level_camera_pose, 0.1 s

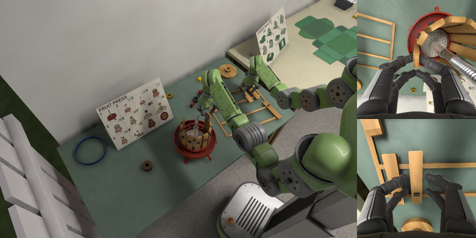R 450 1212 1040, 1 100 0, -92 1 -40, 36, tips 19 -26 147, 18 26 147, -18 26 147, -18 -26 147. L 145 1023 735, 0 100 0, -80 0 -59, 6, tips 19 10 146, 18 -12 147, -18 -6 145, -18 4 145. Base. Camera 1220, 0 83 56, 100 0 0
R613803510501600500408501460036t500500500i500500500m500500500r500500500 L536756434500600500420500441006t500500500i500500500m500500500r500500500 B500500500

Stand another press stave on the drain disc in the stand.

R613807510501600501408501460036i500499500m500499500 L536757434500600500420501441000t500482491i500527485m500524487r500476486
